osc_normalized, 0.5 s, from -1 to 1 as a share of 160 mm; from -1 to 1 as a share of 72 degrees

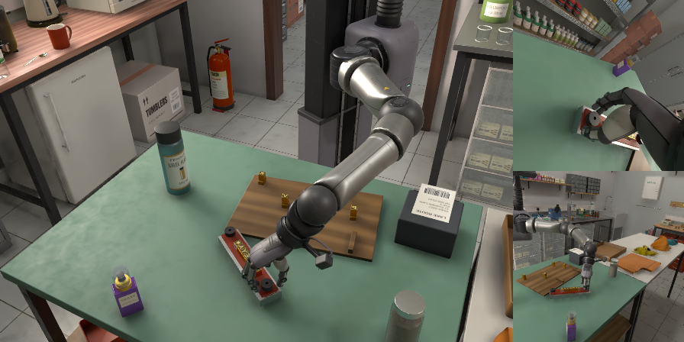R 334 -657 45, 1 2 -100, -55 -83 -2, 32, tips 13 17 105, 20 62 106, 5 62 106, -9 34 52. Base. Camera 800 -1007 749, -65 47 -59, 62 79 -5

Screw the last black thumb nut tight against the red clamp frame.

[-0.011, -0.001, -0.005, 0.002, 0.004, 0.674, 0.19, 0.000, 0.000, 0.000, 0.000, 0.000, 0.000, 0.000, 0.000, 0.000, 0.000, 0.000, 0.000, 0.000, 0.000, 0.000]
